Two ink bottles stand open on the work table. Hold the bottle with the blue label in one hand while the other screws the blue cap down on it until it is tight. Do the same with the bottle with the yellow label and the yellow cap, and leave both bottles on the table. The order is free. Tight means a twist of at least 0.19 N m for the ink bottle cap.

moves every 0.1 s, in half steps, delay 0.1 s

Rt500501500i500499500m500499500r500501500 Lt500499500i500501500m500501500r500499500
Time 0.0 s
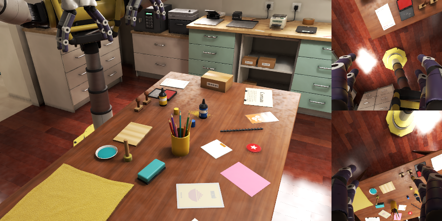C529 R401584587500600500576500565201t529383735i529616735m471616735r471384735e285521584 L466585703500600500424500435202t529617735i529383735m471383735r471617734e554522778

R511506498502492500500t500512500i500488500m500488500r500512500 L512504488498502500500t500488500i500512500m500512500r500488500
R525512494504480503500 L532508469496504497500
R546524490505464507500t500510500i500489500m500489500r500511500 L558516445495506495500t500489500i500511500m500511500r500489500
R563532488507452509500t500506499i500490499m500490499r500510499 L577520426493508495500t500494500i500511500m500511500r500489500e511526498
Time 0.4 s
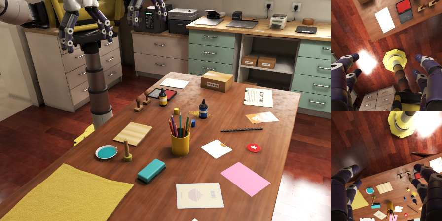C529 R406586586498600502566500575183t529395735i529604735m471604735r471396735e291523584 L472586697502600498422500437183t529605735i529396735m471396735r471604735e556525777

R573538488506444511500t500505500i500489500m500489500r500511500 L587524415489510492500t500495500i500511500m500511500r500489500e512528502
R575538486504444511500t500506500i500489500m500489500r500511500 L589522414488510490500t500495500i500511500m500511500r500489500e511528498
R575538488500442510500t500507500i500489500m500489500r500512500e606502520 L592524412486510489500t500493500i500511500m500511500r500489500e511532498
R575538486498444510500t500508500i500489500m500489500r500511500e603488529 L592522412484508489500t500492500i500511500m500511500r500489500e510528502
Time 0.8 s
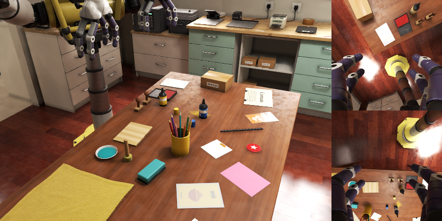C529 R420593583488599506530498595161t529403735i529591735m471591735r471409735e314528585 L491591679505600493417500444163t529597735i529409735m471409735r471591735e558531776

R575536488496444510500t500508500i500489500m500489500r500511500e604488536 L591524414484508489500t500492500i500511500m500511500r500489500e510528502
R573536490496444510500t500509500i500489500m500489500r500512500e601484541 L588522413482510489500t500492500i500511500m500511500r500489500e508526501
R573536488494444509500t500509500i500488500m500489500r500512500e596492542 L588522411482510489500t500491500i500511500m500511500r500488500e508526501
R573534490490444509500t500509500i500489500m500489500r500512500 L589522414483508491500t500491500i500511500m500511500r500488500e508524499
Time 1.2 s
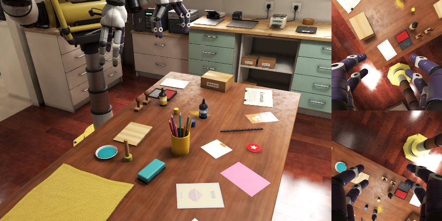C529 R433600581479598502494496600140t529413735i529579735m471579735r471422735e331527591 L507595663508599486414500449141t529588735i529421735m471421735r471579735e559536774

R575536490490442509500t500509500i500488500m500488500r500512500 L594522412483508491500t500491500i500511500m500512500r500488500e508526499
R573538488488444508500t500510500i500488500m500488500r500512500 L592524412481510491500t500491500i500512500m500512500r500488500e506526499
R573538490488442508500t500510500i500488500m500488500r500512500 L590522412482510489500t500490500i500512500m500512500r500488500
R572536492487442508500t500510500i500488500m500488500r500512500 L591522414482510489500t500490500i500512500m500512500r500488500
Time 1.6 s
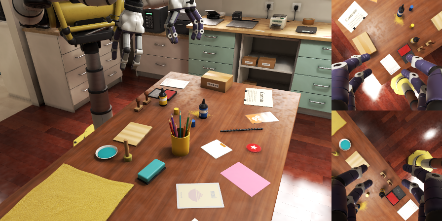C529 R449608578473596488450496587110t529427735i529563735m471563735r471438735e355532602 L529601643511597477410500456112t529574735i529437735m471437735r471563735e560542771

R575536490485442506500t500510500i500488500m500488500r500511500 L592522412481510491500t500491500i500512500m500512500r500488500
R573538490485442504500t500511500i500495500m500495500r500505500 L592524412481510493500t500489500i500512500m500512500r500488500e504524488
R570538491485440504500t500512500i500495500m500495500r500505500 L592524410481508491500t500488500i500512500m500512500r500488500e502520486
R569536489483442503500t500512500m500497500 L589522414481508491500t500488500i500512500m500512500r500488500e502522486
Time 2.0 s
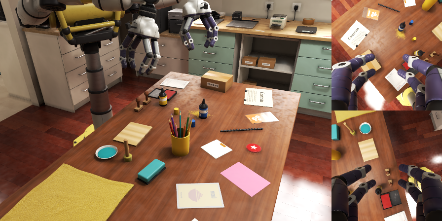C529 R463615576475593474422497563089t529438735i529553735m471553735r471447735e365535608 L546605626512594469407499463089t529563735i529449735m471449735r471550735e561546767

R569536489484442501500t500502499i500494499m500494499r500506499 L589522414481508491500t500488500i500512500m500511500r500489500e501528482
R569536489484442499500t500510498i500481496m500481496r500518496 L591522414481510493500t500487500i500506500m500506500r500494500e500528478
R569538489484440497500t500504499i500495499m500495499r500505499e496516489 L587520417481508493500t500487500i500504500m500504500r500496500
R569536489486440498500t500514498i500487497m500487497r500513497 L575516425483508493500t500498500
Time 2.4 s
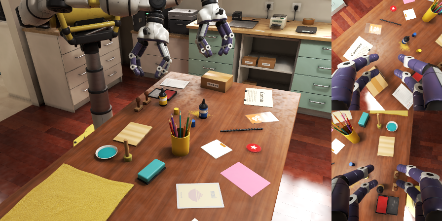C529 R477623573486589457403498526067t529449733i529541733m471542733r471459733e371538613 L565610608512591460405499470061t529547735i529461735m471461735r471539735e560550760

R567536489487440496500t500499501i500511502m500510502r500489502 L558512445485504493500t500494498i500512497m500513497r500488497
R567536487487440494500 L543508459487502494500t500495500i500501500m500501500r500499500
R565538489487440492500 L527506474t500490498i500509497m500509497r500491497
R565536489487440492500m500505501 L510502488493500495500t500497500i500495501m500494501r500506501
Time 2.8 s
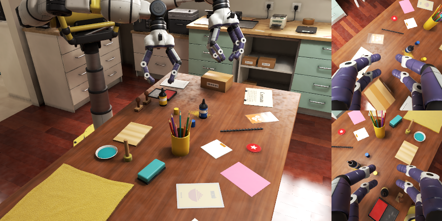C529 R494631570509585448402498479073t529450734i529549734m471548734r471451734e369543610 L576613597512588454404499473046t529538734i529466734m471467734r471533734e559555753

R563534486488440490500
R563534484490440488500 Lt500502501
R563538484492440488500 L500498500
R564538482492440487500 L500500500500500500500
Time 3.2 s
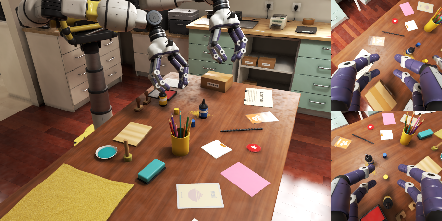C529 R507638568531580449416498446075t529450734i529550734m471550735r471450734e366547605 L577613597513587452404500473049t529537734i529463734m471463734r471537734e559555754

R561534486492444487500
R551528484494452485500
R540522489496460487500
R528516489498470489500
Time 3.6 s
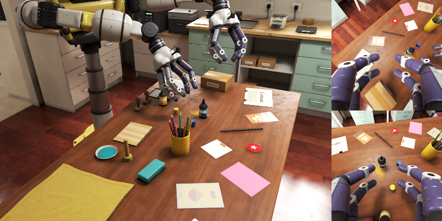C529 R521645565554575462444498417075t529450734i529550734m471550735r471450734e360558598 L577613597513587452404500473049t529538734i529463734m471462734r471537734e559555754

R519510495499482492500
hold
hold
hold
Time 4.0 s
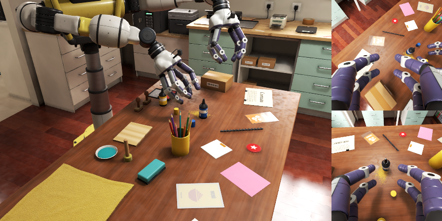C529 R523646565558574466450500413075t529450734i529550734m471550735r471450734e359561597 L577613597513587452404500473049t529538734i529463734m471462734r471537734e559555754

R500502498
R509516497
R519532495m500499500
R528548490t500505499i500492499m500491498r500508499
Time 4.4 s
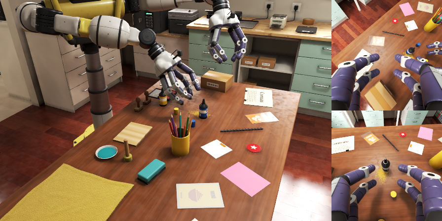C529 R524648565559574466450500413075t529450734i529550734m471550735r471450734e359562597 L577613597513587452404500473049t529538734i529463734m471462734r471537734e559555754

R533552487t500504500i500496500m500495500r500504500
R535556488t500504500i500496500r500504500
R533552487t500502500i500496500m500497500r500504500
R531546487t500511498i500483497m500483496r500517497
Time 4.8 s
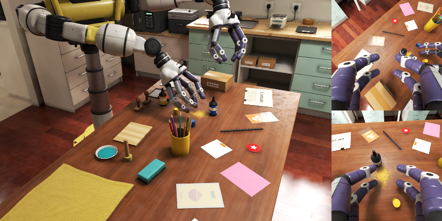C529 R531659562558574467451500413066t529454734i529546734m471545734r471454734e366571602 L577613597513587452404500473049t529538734i529463734m471462734r471537734e559555754

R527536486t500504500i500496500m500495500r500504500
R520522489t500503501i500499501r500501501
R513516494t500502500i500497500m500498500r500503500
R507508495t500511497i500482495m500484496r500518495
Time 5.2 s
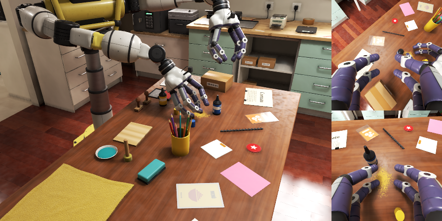C529 R536665560559574467451500413053t529460734i529539734m471537733r471462734e373579608 L577613597513587452404500473049t529538734i529463734m471462734r471537734e559555754

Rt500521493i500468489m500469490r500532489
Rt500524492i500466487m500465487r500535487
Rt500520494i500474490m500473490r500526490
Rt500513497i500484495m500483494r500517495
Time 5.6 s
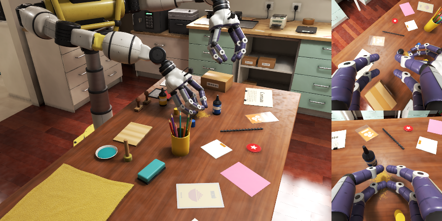C529 R536667559559573466450500413000t529484726i529505723m471510725r471490725e373580608 L577613597513587452404500473049t529538734i529463734m471462734r471537734e559555754

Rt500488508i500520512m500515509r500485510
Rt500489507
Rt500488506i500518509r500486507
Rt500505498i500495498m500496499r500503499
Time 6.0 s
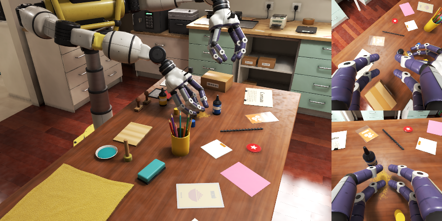C529 R536666559559573466450500413023t529473734i529523734m471521733r471480733e373579608 L577612597513587452404500473049t529538734i529463734m471462734r471537734e559555754

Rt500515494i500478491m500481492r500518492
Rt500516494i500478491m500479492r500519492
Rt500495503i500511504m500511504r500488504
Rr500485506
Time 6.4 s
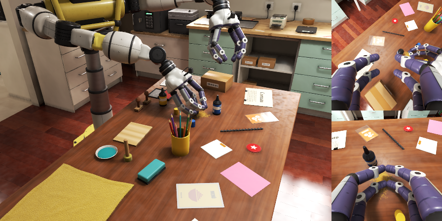C529 R536666559559573466450500413000t529485730i529507728m471510729r471490729e373580608 L577613597513587452404500473049t529538734i529463734m471462734r471537734e559555754

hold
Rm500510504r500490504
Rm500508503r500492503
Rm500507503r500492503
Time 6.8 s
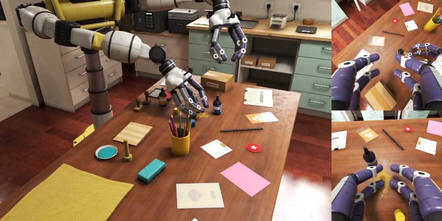C529 R536666559559573466450500413023t529476734i529524734m471522733r471478733e373579608 L577613597513587452404500473049t529538734i529463734m471462734r471537734e559555754

Rm500507503r500493503
R500504500500498500500t500494500i500507500m500513502r500486502
R491482505502492502500t500491500i500510500m500518502r500481502
R478454509501486504500m500518502r500481502
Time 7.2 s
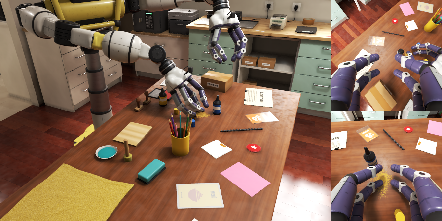C529 R536665560559574468452500412033t529470734i529529734m471532735r471467735e372579607 L577613597513587452404500473049t529538734i529463734m471462734r471537734e559555754

R463416512503476507500m500507500r500493500
R450394518506468511500m500497499r500504499 L496498497
R435390524508458515500m500493498r500507498 L483512481498500500500
R426404530509450520500m500494499r500506499 L464524460496502499500
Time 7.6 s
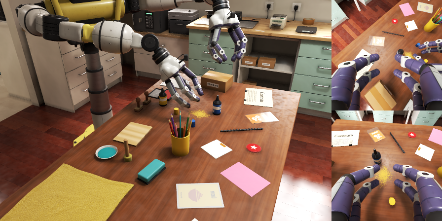C529 R528648564560577478467498406042t529467734i529534734m471538735r471462735e363570600 L576613596513586451404500473049t529538734i529463734m471462734r471537734e559555754

R421426533509446522500 L444536436494504497500
R417442537508442524500 L429540417492504497500
R418452539506442523500 L421540412490504496500e476512435
R416454539502442525500 L420540410490504498500e473514433
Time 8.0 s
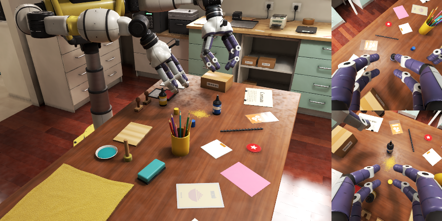C529 R508633573550586503510498401042t529466734i529534734m471534734r471466734e350563591 L562621580513584447403500476049t529538734i529463734m471462734r471537734e555559742

R418456541500444524500 L421536412488504498500e472514437
R416456543498442524500 L419538412488504498500
R414456542496442526500 L418540409487504496500
R416456543492444525500 L420540410488504496500
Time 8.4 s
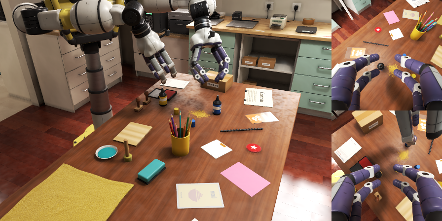C529 R490625582533593516549498413042t529466734i529534734m471534734r471466734e347557590 L546629561513580442402500479049t529538734i529463734m471462734r471538734e548562727

R419456545490444523500 L423544412488504498500
R417456545488444520500e497454506 L427552417488504498500
R415456547487442520500e491450505 L439560431488504498500
R413454546485442520500e485450504 L452562447490502498500
